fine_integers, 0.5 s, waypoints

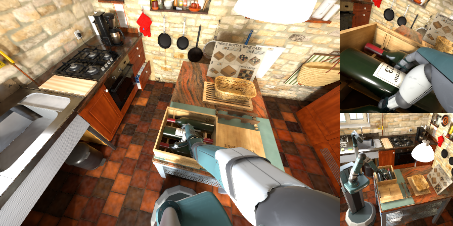R 108 503 1002, -23 28 -93, 50 86 14, 70, tips 14 3 125, 21 89 126, 5 87 125. Base. Head 75 55. Camera -41 242 1642, 15 55 -82, 97 -26 0
10827,50265,100167,-6977,-27374,-3166,6998,1418,316,12456,2092,8946,12555,458,8681,12512,0,0,0,13069,9609

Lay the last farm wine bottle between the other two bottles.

10696,50194,102781,-7010,-27356,-2998,7032,1513,294,12443,2089,8890,12559,449,8892,12533,11,0,3,13045,9599
